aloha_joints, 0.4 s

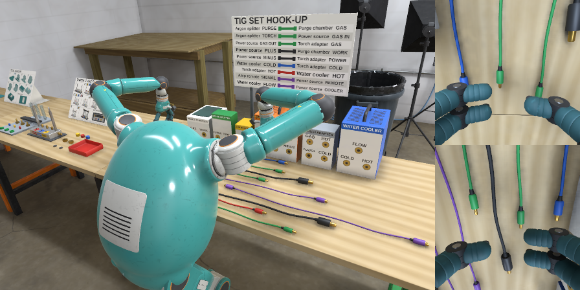R joints 124 70 -87 112 103 -90 67, 468 -188 138, 1 -12 -99, 100 2 1, 31, tips 0 -25 129, 12 23 130, -12 23 130. L joints 126 98 -100 103 99 -87 28, 474 433 136, 0 12 -99, -100 1 0, 31, tips 0 25 129, 12 -23 131, -12 -23 131. Torso joints 395. Base. Camera -649 -679 762, 74 51 -44, 54 -84 -7
[2.197, 1.716, -1.750, 1.803, 1.736, -1.512, 0.497, 0.24, 0.000, 0.025, 0.129, 0.012, -0.023, 0.131, -0.012, -0.023, 0.131, 2.162, 1.216, -1.512, 1.956, 1.793, -1.565, 1.171, 0.24, 0.000, -0.025, 0.129, 0.012, 0.023, 0.130, -0.012, 0.023, 0.130, 0.395, 0.000, 0.000, 0.000]

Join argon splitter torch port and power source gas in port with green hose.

[2.023, 1.665, -1.801, 1.718, 1.686, -1.305, 0.456, 0.24, 0.000, 0.025, 0.129, 0.012, -0.023, 0.131, -0.012, -0.023, 0.131, 2.026, 1.184, -1.590, 1.890, 1.650, -1.426, 1.114, 0.25, 0.000, -0.025, 0.129, 0.012, 0.023, 0.130, -0.012, 0.023, 0.130, 0.394, 0.000, 0.000, 0.000]
